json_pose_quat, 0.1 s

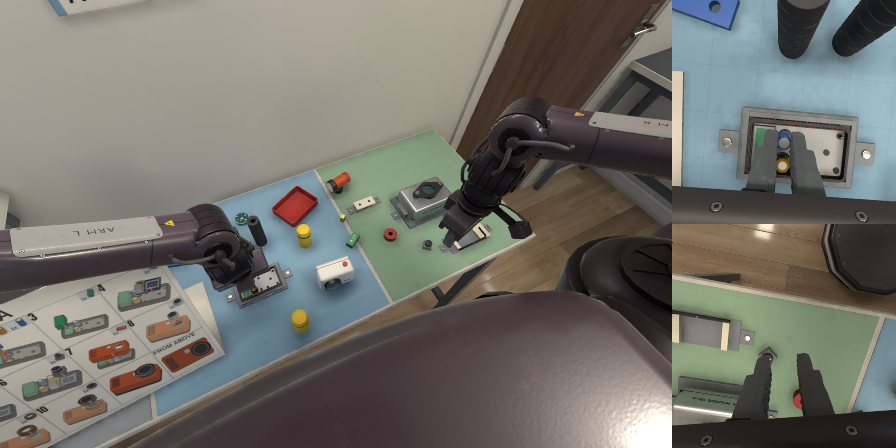R 304 -403 151, -1 0 -100, -26 97 0, 22. L 460 35 55, 29 0 -96, 0 -100 0, 10. Base. Camera 118 -33 716, 49 -23 -84, -43 -90 0
{"right": {"position": [0.304, -0.403, 0.151], "rotation": [0.003, 0.129, -0.992, 0.002], "gripper": 0.022}, "left": {"position": [0.460, 0.035, 0.055], "rotation": [0.001, -0.989, -0.002, -0.149], "gripper": 0.010}, "base": [0.000, 0.000, 0.000]}

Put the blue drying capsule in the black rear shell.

{"left": {"position": [0.460, 0.034, 0.048], "gripper": 0.006}}
